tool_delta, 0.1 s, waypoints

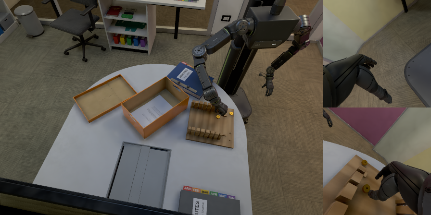R 400 1091 721, 1 100 0, 94 -1 -34, 21, tips 12 16 104, 13 63 106, 5 37 62, -8 34 55, -18 33 50. L 970 1412 1174, 0 100 0, -9 0 100, 81, tips 13 10 103, 18 -89 104, 3 -90 105, -11 -90 102, -24 -88 86. Base. Camera 1914, 1 82 57, 100 -1 0

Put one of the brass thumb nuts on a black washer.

R500500544501499500499t500500500i500500500m500500500r500500499l500500500 L500500500 B500500500
